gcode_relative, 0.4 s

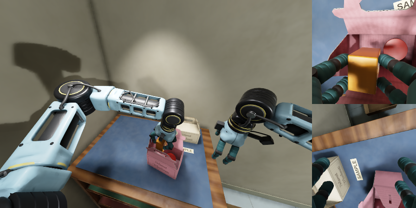R 480 -81 232, 21 4 -98, -98 7 -20, 90, tips 19 -53 131, 19 53 131, -19 53 131, -19 -53 131. L 441 154 176, 17 23 -96, -6 -97 -24, 35, tips 19 26 130, 19 -25 131, -19 -25 130, -19 26 131. Base. Camera 135 39 584, 77 36 -53, 43 -90 0

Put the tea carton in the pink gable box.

T1 G91 G1 X0.0 Y0.0 Z0.0 A0.0 B0.0 C0.0 S90.3
T2 G91 G1 X1.9 Y3.3 Z-58.0 A0.0 B0.0 C0.0 S20.1
